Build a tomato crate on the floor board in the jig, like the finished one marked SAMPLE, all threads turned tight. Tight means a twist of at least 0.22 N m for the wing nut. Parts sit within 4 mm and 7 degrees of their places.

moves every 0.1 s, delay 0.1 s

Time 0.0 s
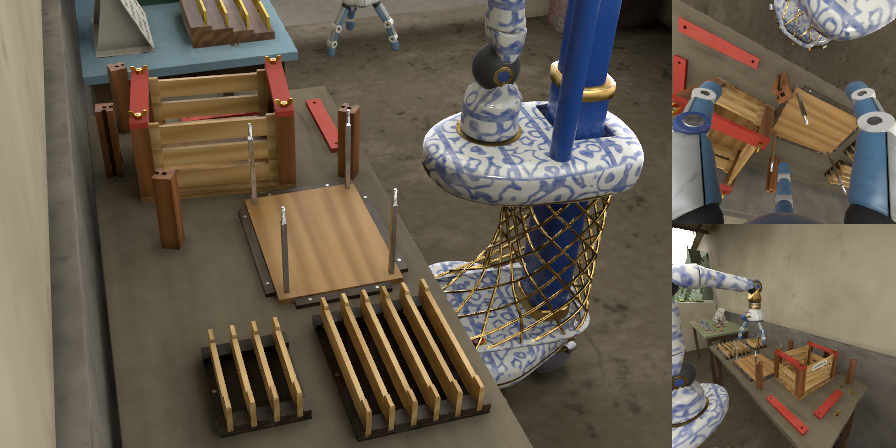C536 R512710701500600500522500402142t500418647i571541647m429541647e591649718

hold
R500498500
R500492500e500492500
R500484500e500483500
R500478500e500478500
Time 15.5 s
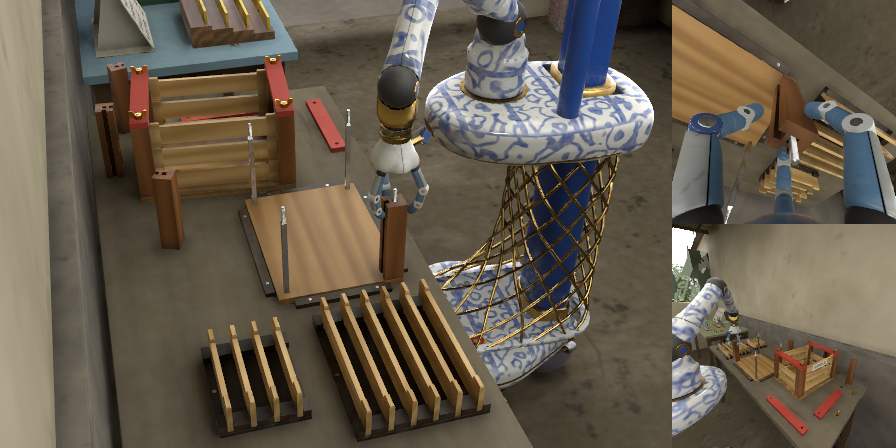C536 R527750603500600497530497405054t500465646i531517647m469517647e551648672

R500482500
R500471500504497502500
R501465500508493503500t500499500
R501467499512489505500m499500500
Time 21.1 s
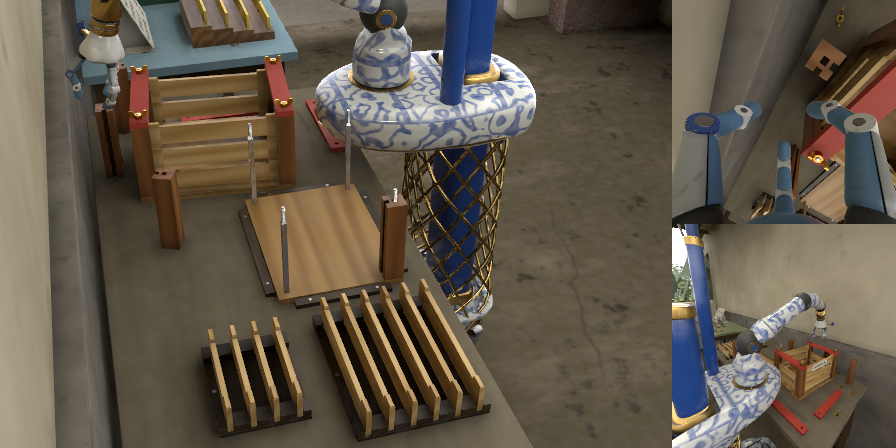C536 R369732681477597494595524521060t500462646i533519647m467519647e455662722

R487516536
R493511524
R497506511500500500500
hold
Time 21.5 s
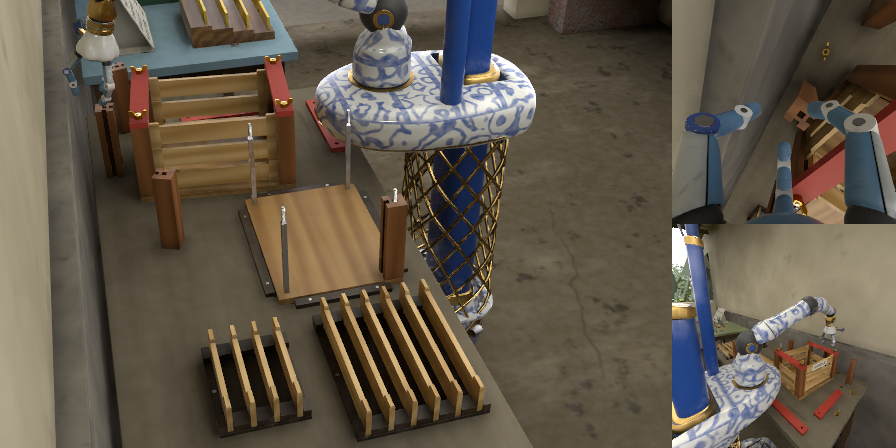C536 R363740697477597493595524520060t500462646i533519647m467519647e452666730

hold
hold
hold
R501505498507502499500
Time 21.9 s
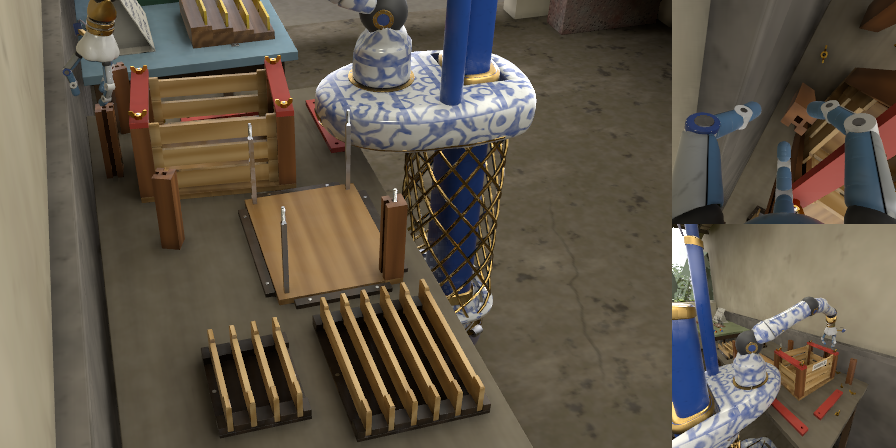C536 R362740698477597493595524520060t500462646i533519647m467519647e451666730

R502512497514504498500
R501521496513504499500
R501527498509502500500
R501524500
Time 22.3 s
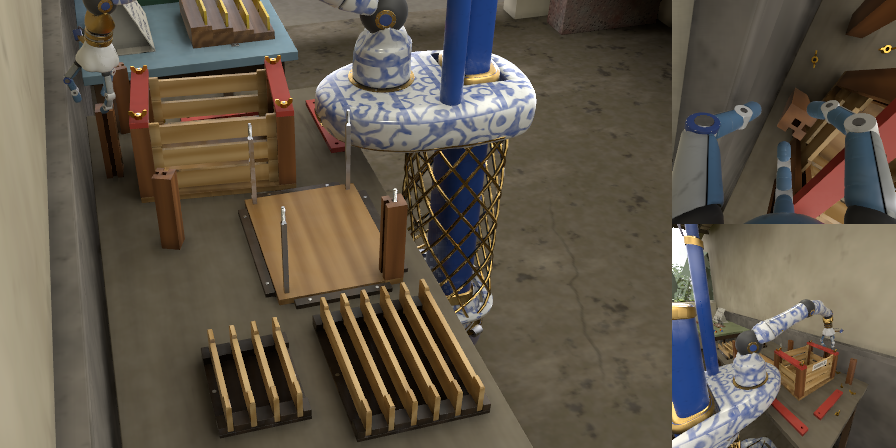C536 R363745697479597507596519520060t500462646i533519647m467519647e450670723

R500517499
R500509500
hold
hold
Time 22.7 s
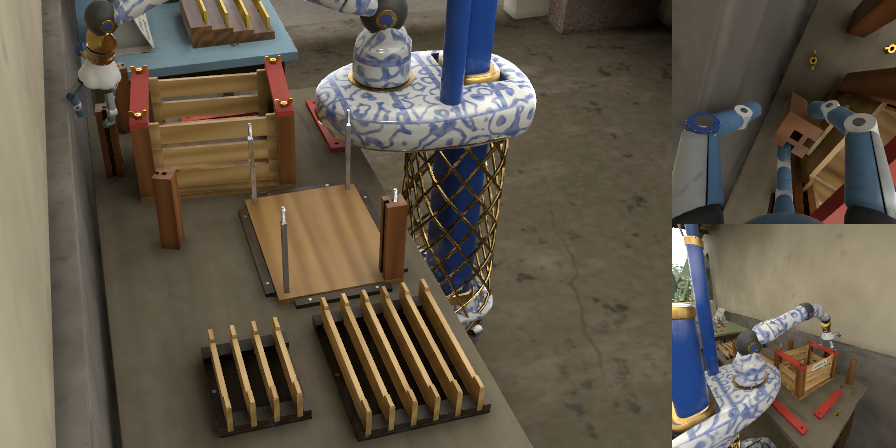C536 R363753697479597511596519520060t500462646i533519647m467519647e449673721

Rt500502500i497498500m502499500
Rt500508500i492495500m507496500
Rt500511500i489493500m510494500
Rt500511500i489493500m510494500
Rt500511500i488493499m511494500
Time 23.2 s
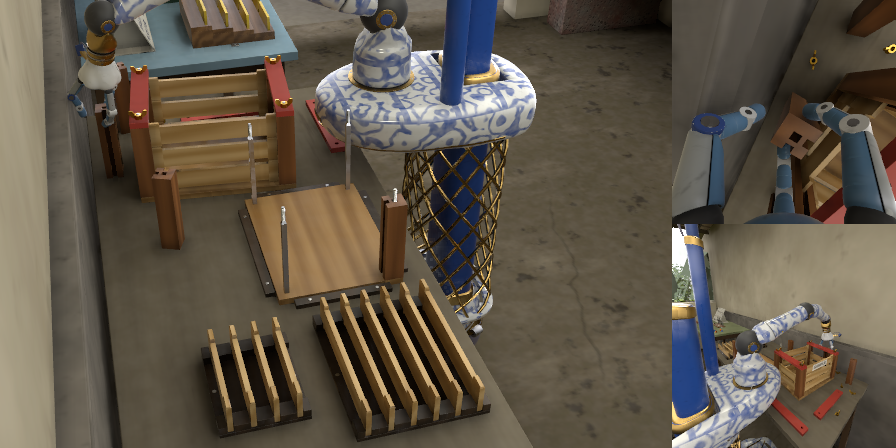C536 R363753697479597511596519520046t500469646i526515647m473516647e449673721

Rt500511500i500501499m499501499
Rt500512500
Rt500500499i492498498m508498498
Rt500500498i486493496m514493497
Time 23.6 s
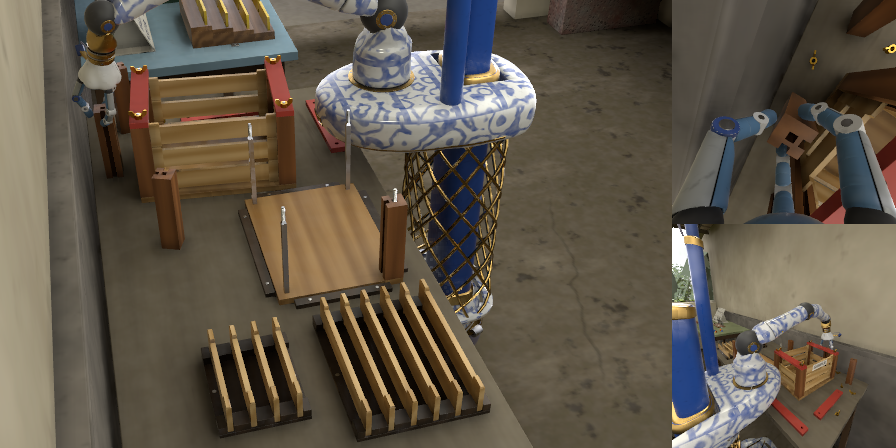C536 R363753697479597511596519520034t500484647i525513647m473514647e449673721

Rt500504496i480490493m519490494
Rt500508496i478490490m522490491
Rt500508496
Rm521493491
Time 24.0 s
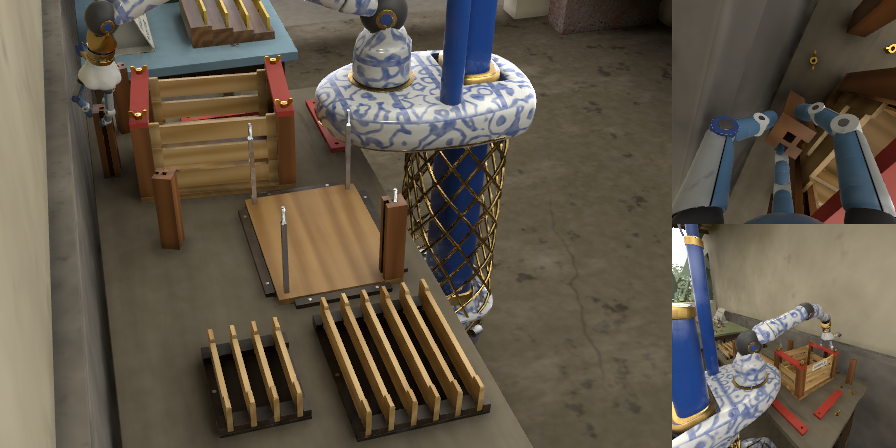C536 R363753697479597511596519520029t500484645i523509647m475510647e449673721

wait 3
Rm521493491
hold
R500499500
hold
hold
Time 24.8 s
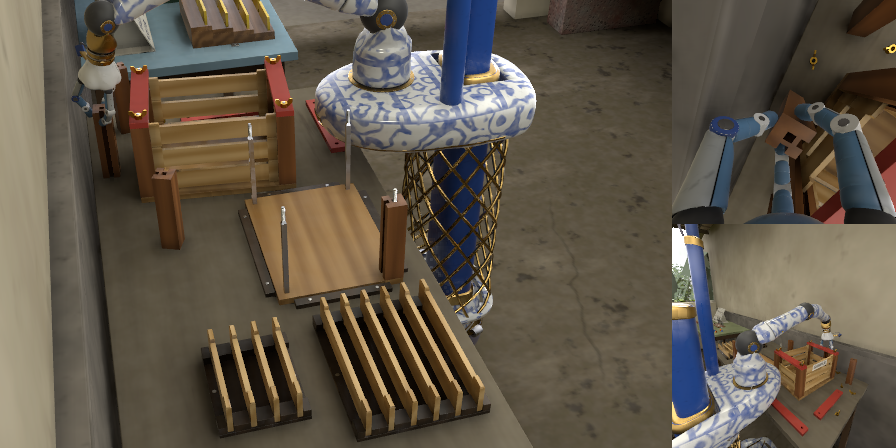C536 R363753697479597511596519520029t500484644i523509647m476510647e449673721

R501488500
R501474500
R504458499499500502500t500507497i478493490
R506446498499500504500
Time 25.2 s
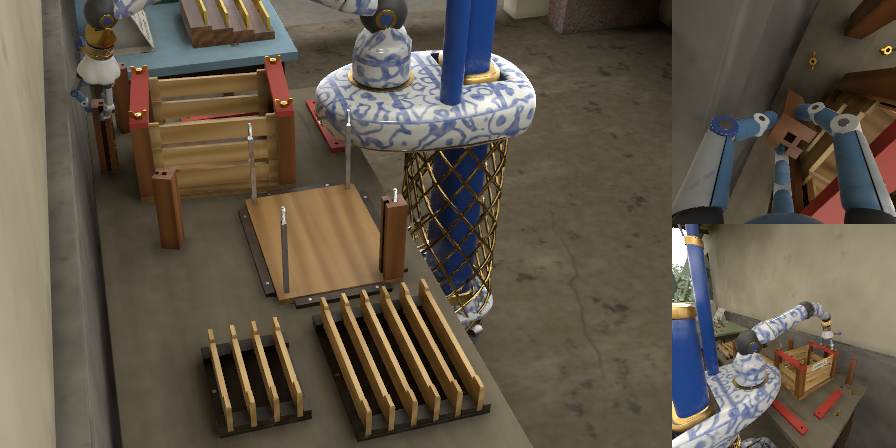C536 R363748697479597511596519520029t500484644i523509647m476510647e450671721

R510439497499500505500
R512437495498500505500
R512436492498500505500
R513436491499500504500
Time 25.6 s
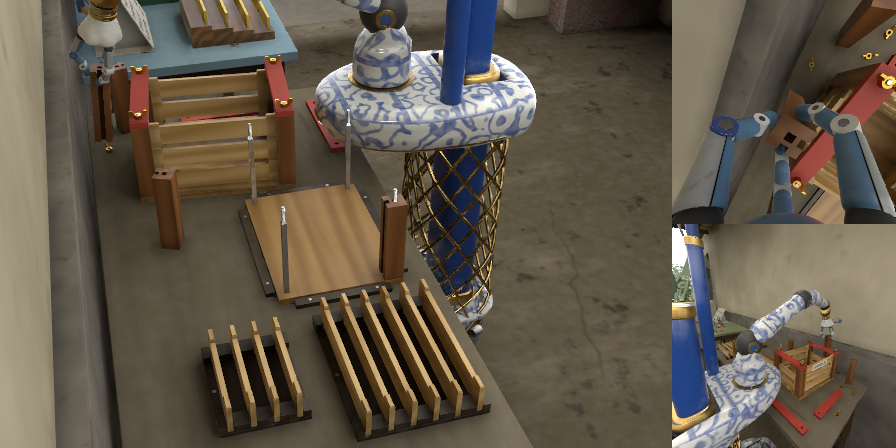C536 R366723695471595509594526519029t500484644i523509647m476510647e458656723

R516438488499500503500
R520441486499500503500
R532452482
R545466479500499499500
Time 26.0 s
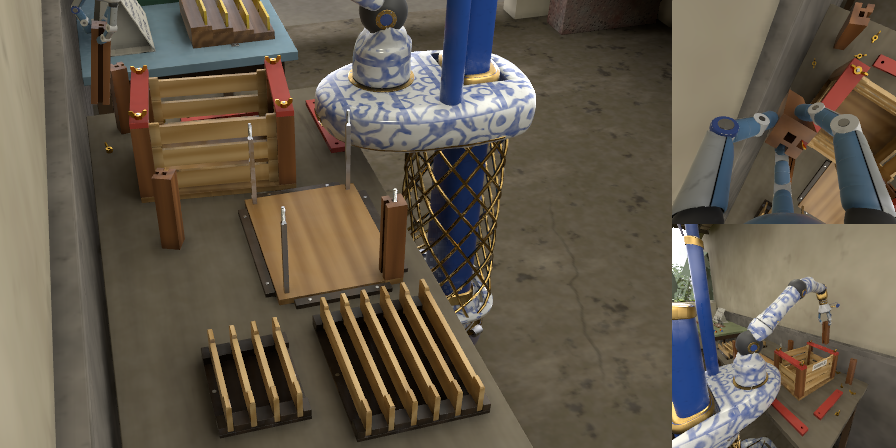C536 R373697690466594507593533519029t500484644i523509647m476510647e467646722

R555482478500498497500t500506497m522494490e533473505
R559494478500498495500e535475506
R561500478501498495500
R562502476501497495500
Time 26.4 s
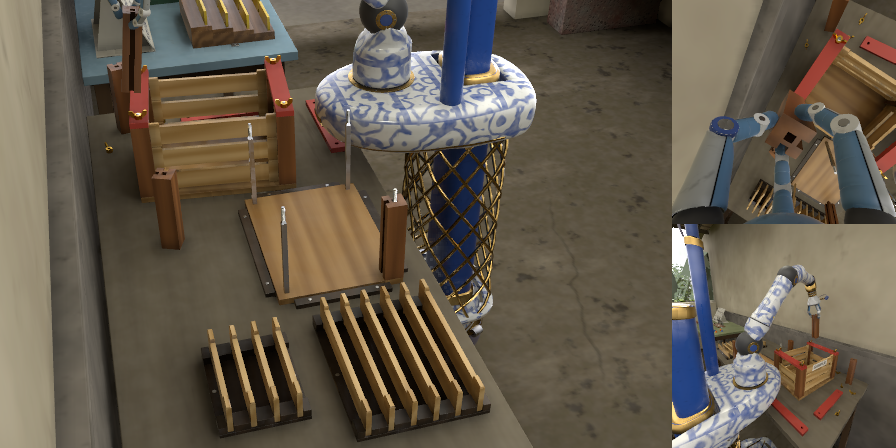C536 R395687681468594507593530521029t500484644i523509647m476510647e482634723

R562502477501498495500
R561502478500498494500
R561502478500498494500
R561503478501498495500
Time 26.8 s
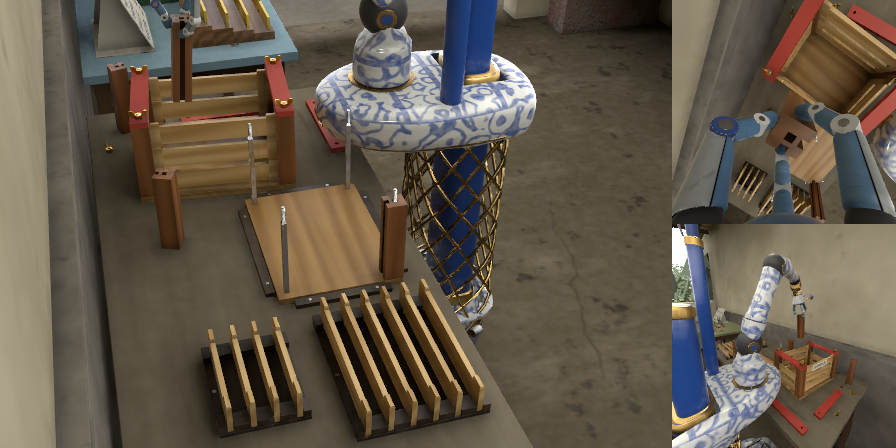C536 R422688671473596507594525525029t500484644i523509647m476511647e498626723

R558504479501498495500
R552507481501498495500
R535512487
R518515493500499497500
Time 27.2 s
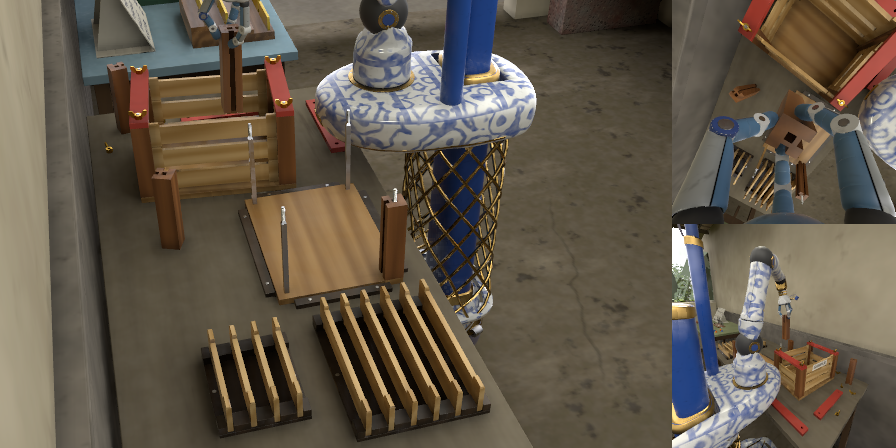C536 R446690663478597507594519528029t500484644i523509647m476511647e509623722

R506510498
hold
R500500500
hold
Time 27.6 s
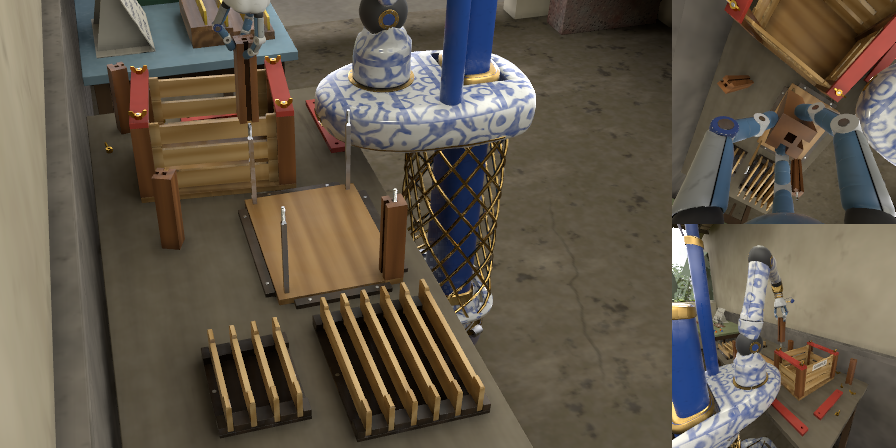C536 R451694661480598507594517528029t500484644i523509647m476511647e510622722

hold
hold
R500500500t500505498i477494490
R500502500
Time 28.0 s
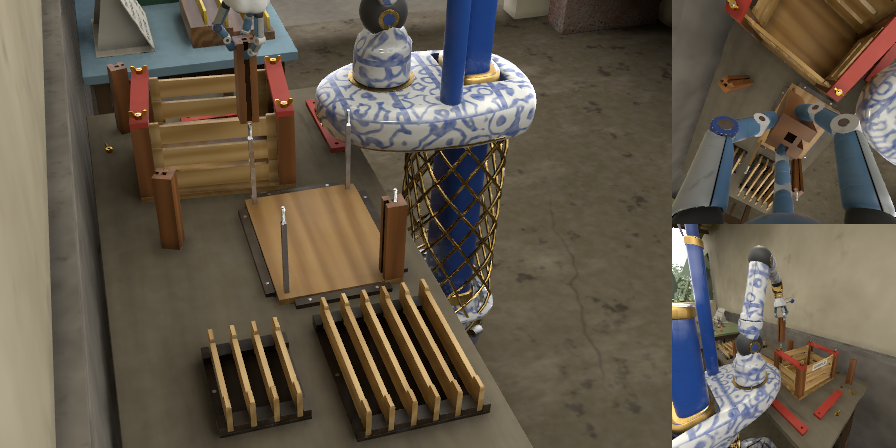C536 R451694661480598507594517528029t500484644i523509647m476511647e510623722

R500504500501500499500
R500504501501501499500
R499504501
R500504500
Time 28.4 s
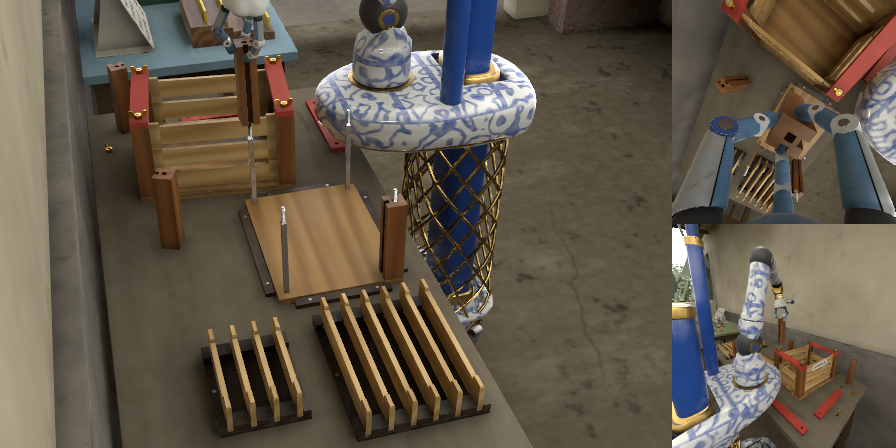C536 R451696661481598508595516528029t500484644i523509647m476510647e509623722

R500504500
R500504500
R500504500
R500505500
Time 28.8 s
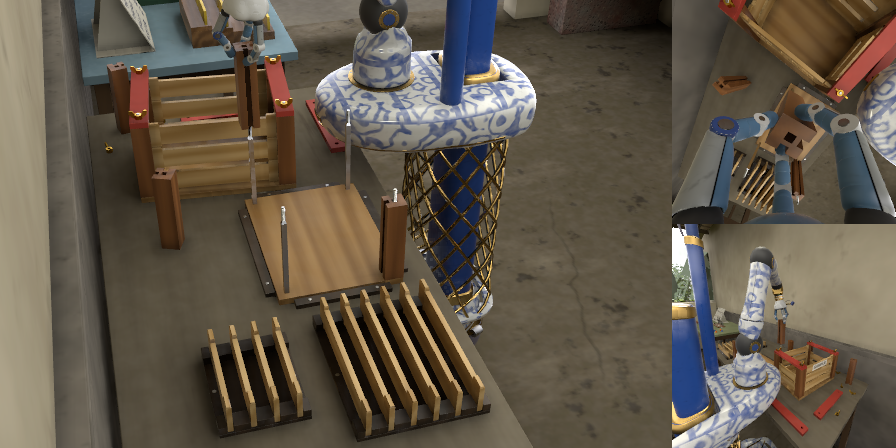C536 R451698661481598508595516528029t500484644i523509647m476510647e508623722

R500504500
R500502501
hold
hold
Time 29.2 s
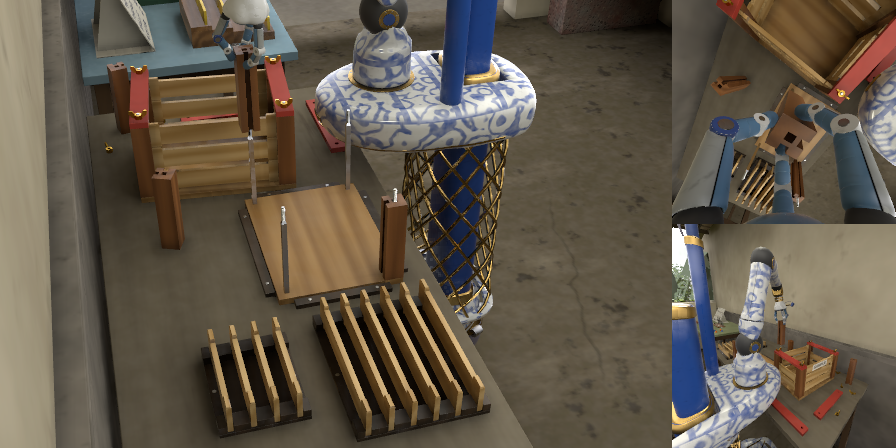C536 R451700661481598508595516528029t500484644i523509647m476510647e508623722

hold
R500509500
R500520500
R499531500
R499538500
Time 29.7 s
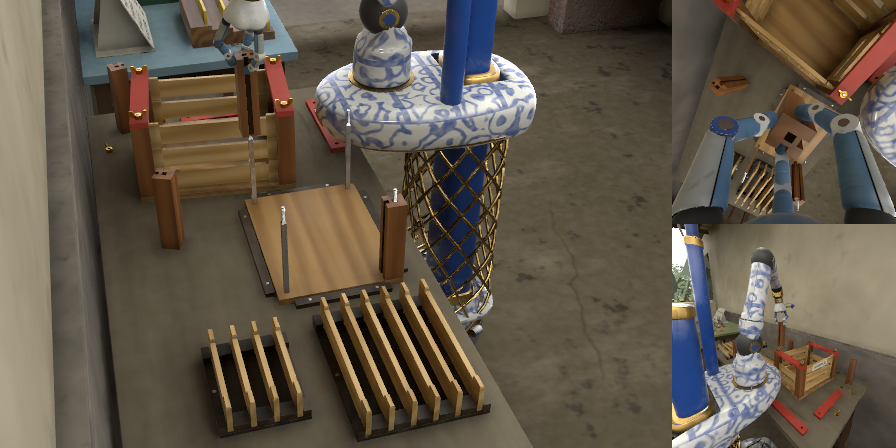C536 R451704661481598508595516528029t500484644i523509647m476510647e507623721

R500542500500500500500
R501543499
R500544499
R500544500i476494490
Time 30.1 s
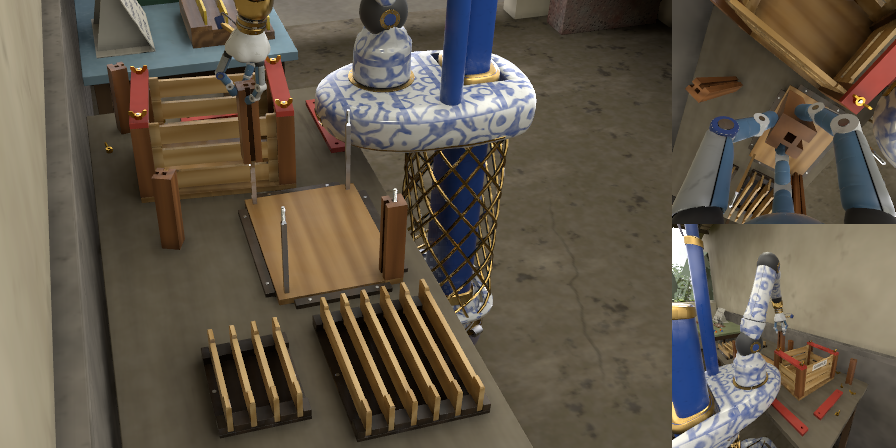C536 R451722661482598509595515528029t500484644i523509647m476511647e500626719

R499544500m521493491
R499541500i476494489
R499533499
R499524499t500504498
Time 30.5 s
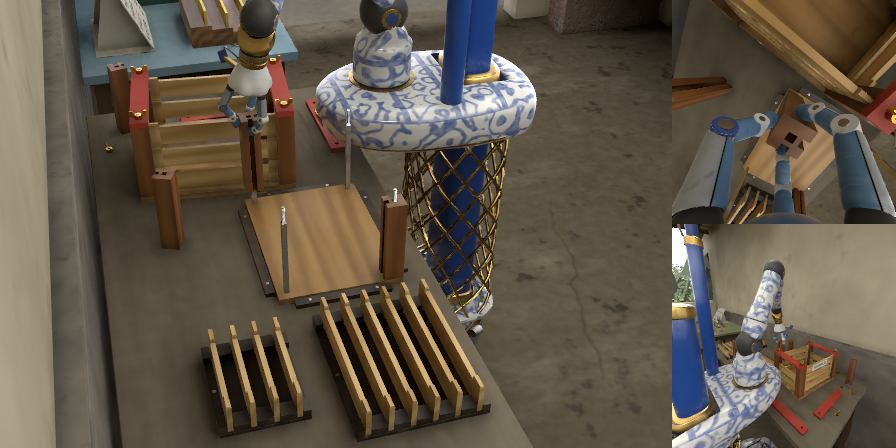C536 R451741661482598509595515528028t500484644i523510647m477511647e491630714

R499516499m521492491
R500510499
R500505499
hold
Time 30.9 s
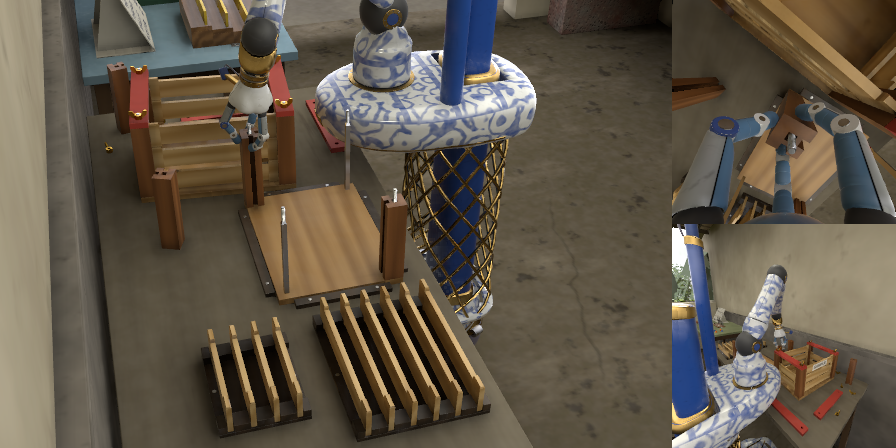C536 R451749661482598508595515528028t500484644i523509647m477511647e487633711

hold
R500500500
hold
Ri476494489
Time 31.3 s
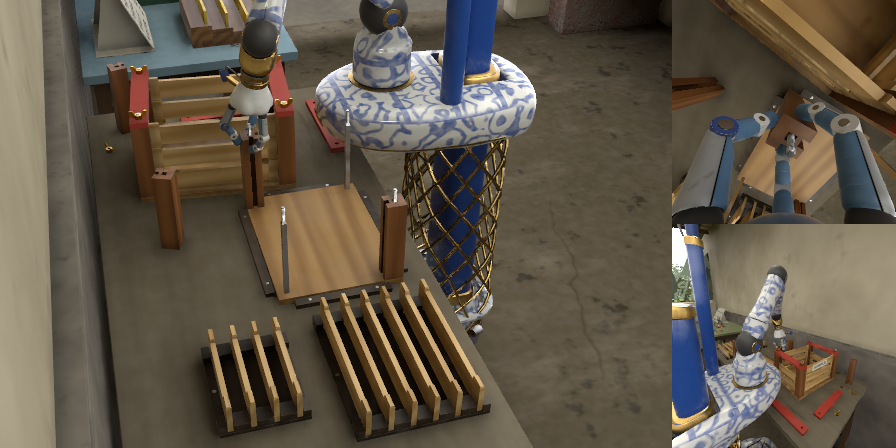C536 R451750661482598508595515528028t500484644i523509647m477511647e487633711

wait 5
Ri477493490m520492492
R500500500t500502499i488497496m510496497
Rt500499500i500500501m501500500
Ri501501500m499501500
Rt500499500i501501500m499501500
Rt500498500i501501499m498501500
Rt500497500i502502499m497502500
Rt500488501i506506499m493506499
Rt500486501i506507499m491508499
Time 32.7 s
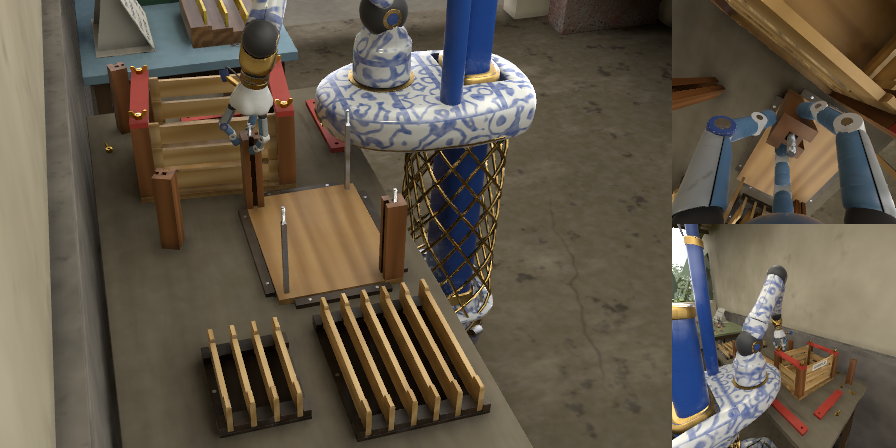C536 R451750661482598508595515528035t500481645i526511647m473512647e487633711

Rt500488502i503505500m494506500
Rt500494501m499502500
Rm503499500
Rt500499500
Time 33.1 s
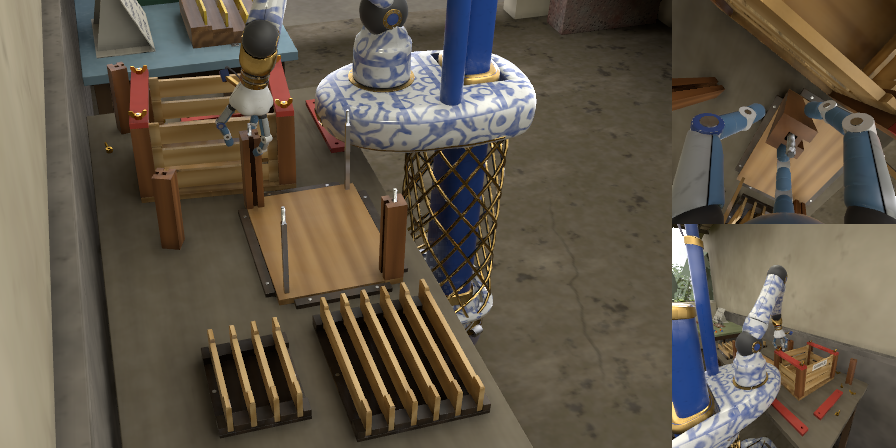C536 R451750661482598508595515528056t500466646i531517647m466519646e487633711

Rt500499500
hold
hold
R500489500t500497500i502502500m498502500
R499475499500502500500
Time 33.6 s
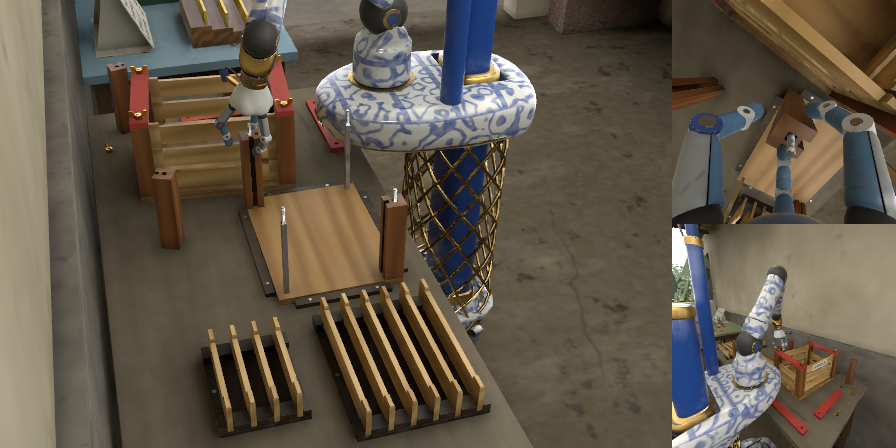C536 R451750661482598508595515528055t500465647i531517647m469517646e487633711

R500460499500509499500
R499452500500518498500
R497461503499527498500
R493476507499534497500
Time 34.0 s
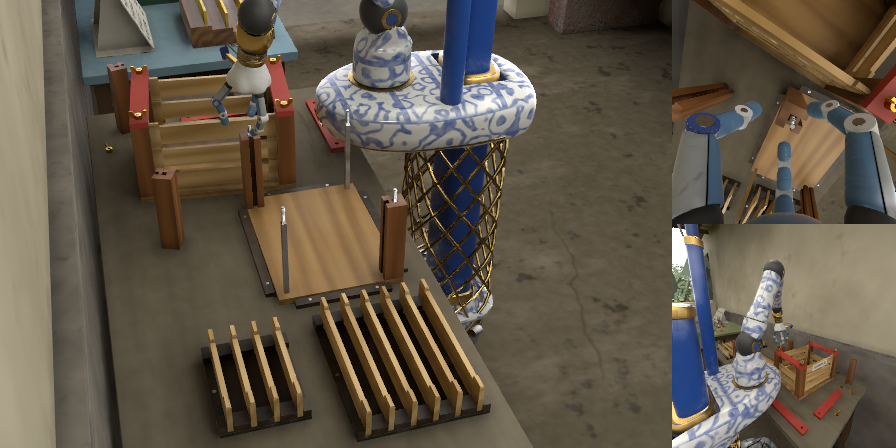C536 R451734661484598510598515515060t500462647i533519647m467519646e493629715

R486486514499537497500
R479489521498538497500
R472490530497538498500
R465492538498537498500
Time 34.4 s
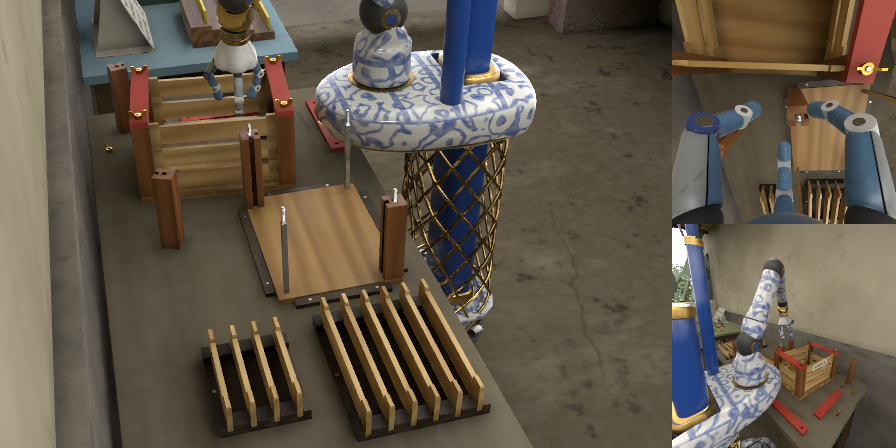C536 R445726667494599513592511462060t500462647i533519647m467519646e493629717

R460494543498535499500
R458496546498533499500
R457496548498530500500
R457497548498527500500
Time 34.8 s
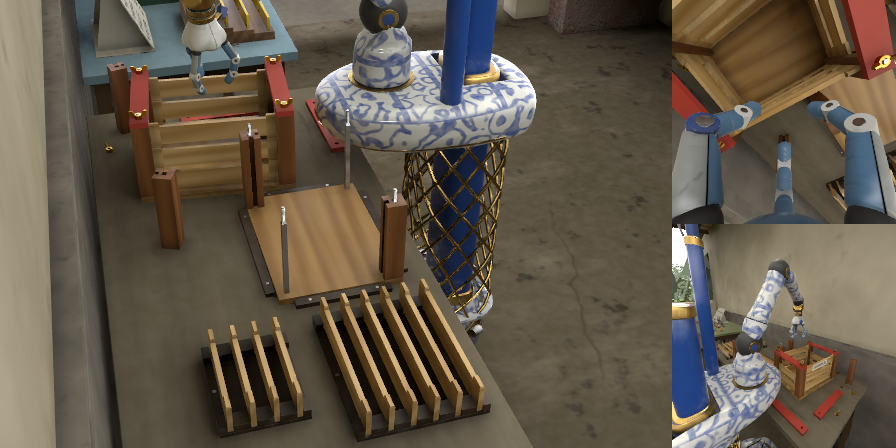C536 R429724685503599510560506420060t500462647i533519647m467519646e488630722

R457499547498524501500
R457500547498523501500
R457500547499524501500
R458501547499526501500
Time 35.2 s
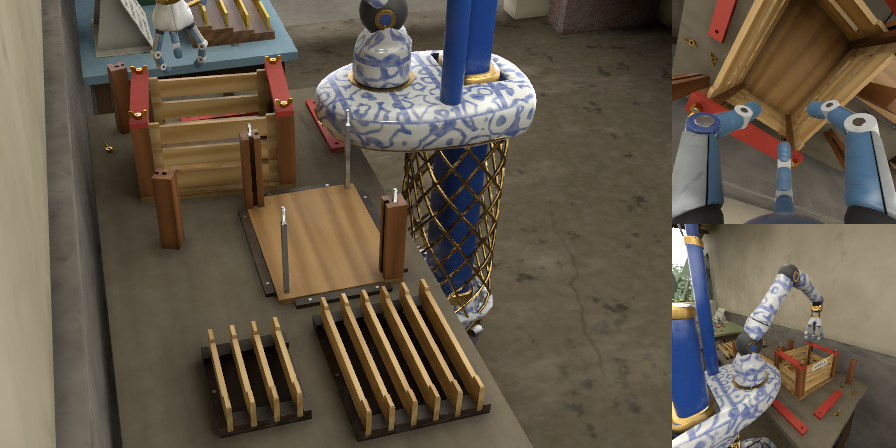C536 R410723705506600505526503403060t500462647i533519647m467519646e479635728

R458503547498528502500
R458505547498530502500
R457507546499532503500
R458509543499535503500
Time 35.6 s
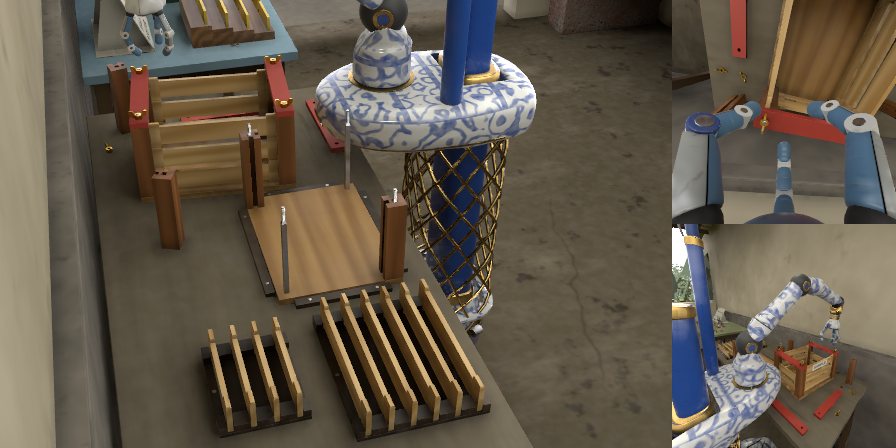C536 R392724725506600499484501401060t500462647i533519647m467519646e467645734

R462512539498537504500
R466515535499537504500
R471517529500537504500
R476519522500537504500
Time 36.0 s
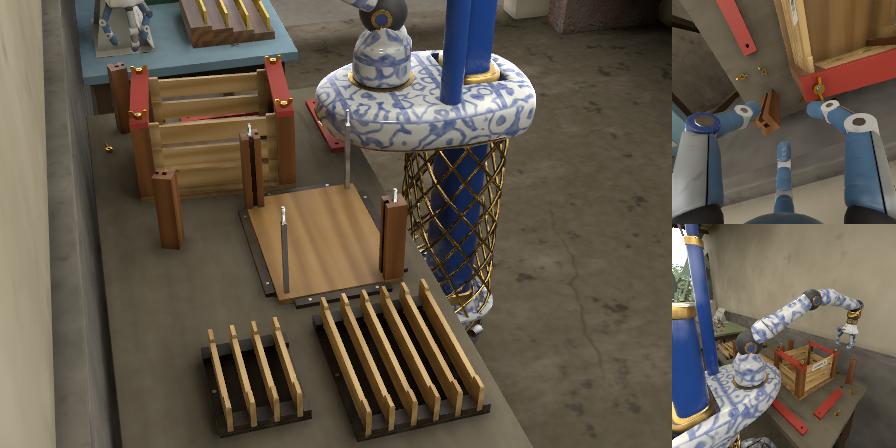C536 R375729743501600495435497424060t500462647i533519647m467519646e455660739

R481520515500535504500
R487520509500532504500
R492516504500525503500
R496511502501516502500
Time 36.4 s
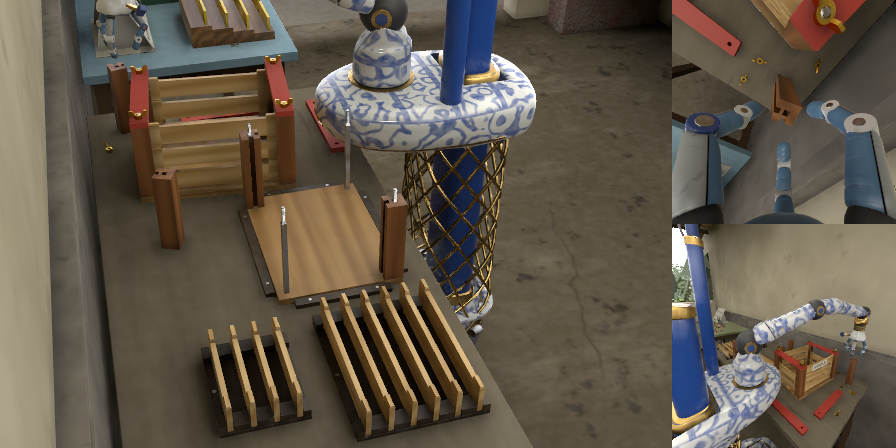C536 R367738750495600496406494467060t500462647i533519647m467519646e451669741

R498505500501508502500
R499501499500502501500
hold
hold
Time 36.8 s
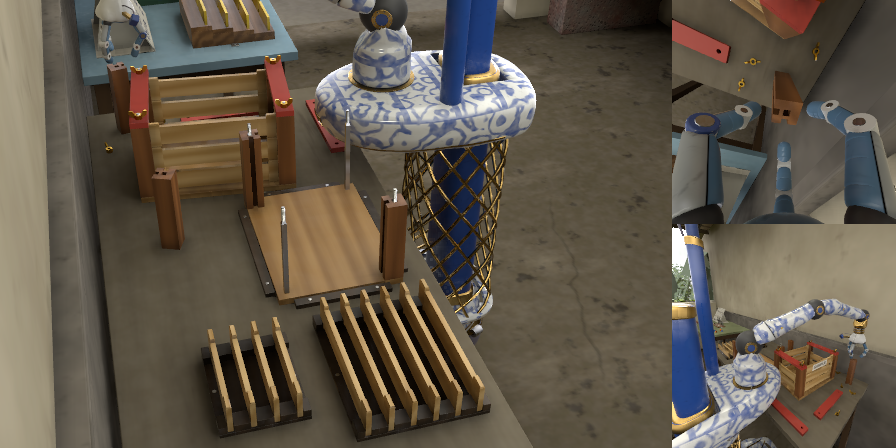C536 R365740751492600498402492482060t500462647i533519647m467519646e450669740

hold
hold
R501500501502493500500
R502502503504485499500
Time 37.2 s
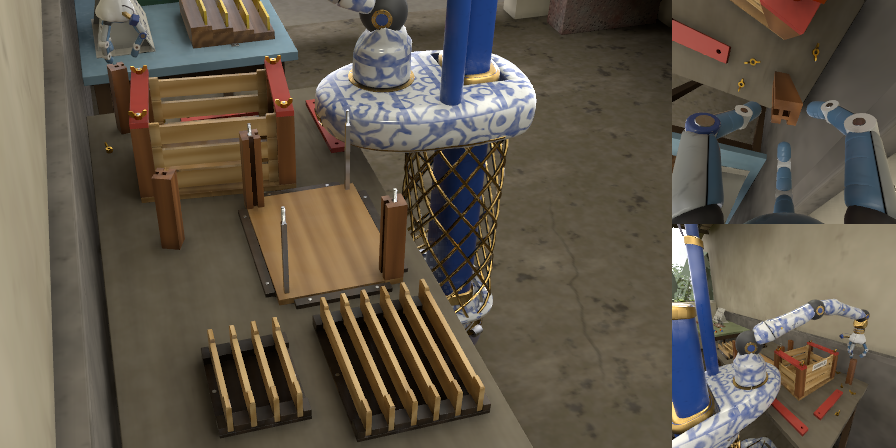C536 R365740751492600498402492480060t500462647i533519647m467519646e450669740

R502506504506480499500
R502512505506479499500
R502521503504487500500
R501529502
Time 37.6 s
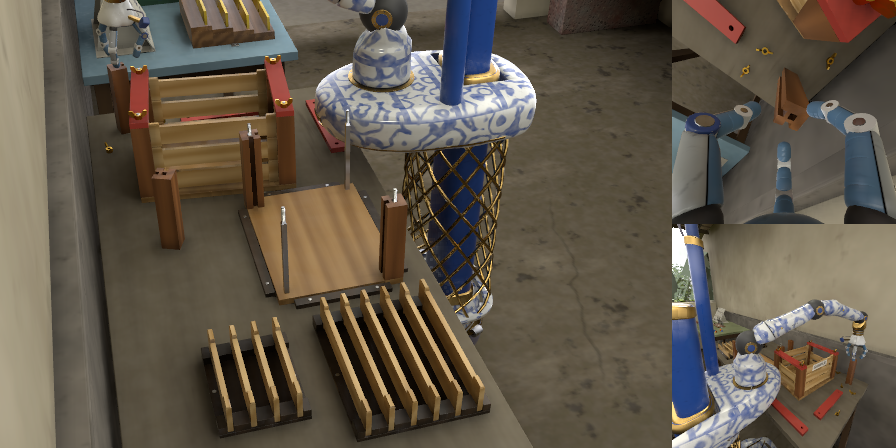C536 R366744753493600504412496453060t500462647i533519647m467519646e450669740

R500525500500499500500
R500517500
R500509500
hold
